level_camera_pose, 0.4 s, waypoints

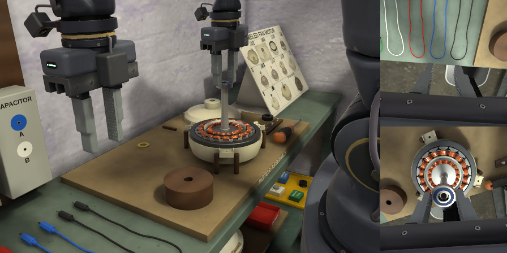R 75 192 789, 0 100 1, 75 0 66, 39. L -122 175 417, 0 100 0, 56 0 83, 34. Base. Camera 405, -1 37 93, 100 3 0
R519548447500600501575500566039 L470544354500600500556500583034 B500500500

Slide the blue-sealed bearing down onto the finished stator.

R519548447500600501575500566054
